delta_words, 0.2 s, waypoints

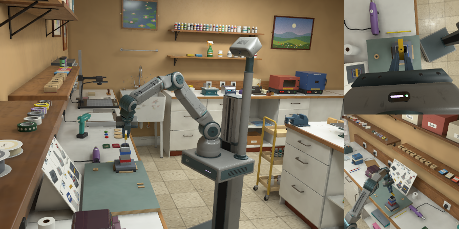R -230 518 1661, -11 88 45, 97 0 23, 13. Camera 737, 1 23 97, 100 -4 0

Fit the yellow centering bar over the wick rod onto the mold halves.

R left 1 down 8 near 2 tipaway 0 close 13
